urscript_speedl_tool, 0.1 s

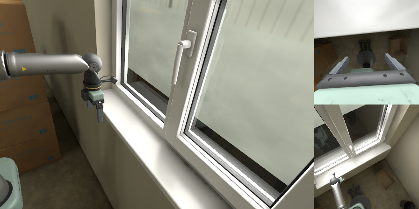R -212 492 646, 0 100 0, 60 0 -80, 110. Camera 1591, 7 54 84, 99 -13 0

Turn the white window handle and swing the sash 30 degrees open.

speedl(in_tool([0.000, 0.000, -0.086, 0.00, 0.00, 0.00]), a=5)
rq_move(0)
